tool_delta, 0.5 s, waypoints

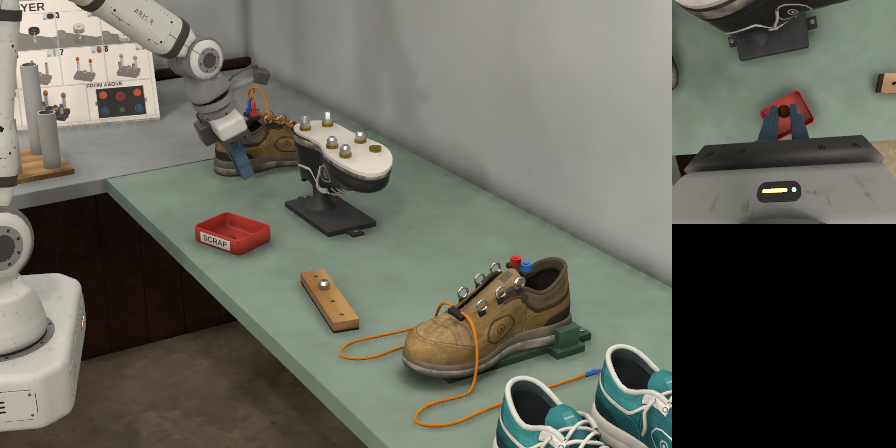R -166 642 1781, 28 93 24, 43 11 -90, 16. Camera 777, -1 39 92, 100 1 0

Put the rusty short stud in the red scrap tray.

R457495540500495497485
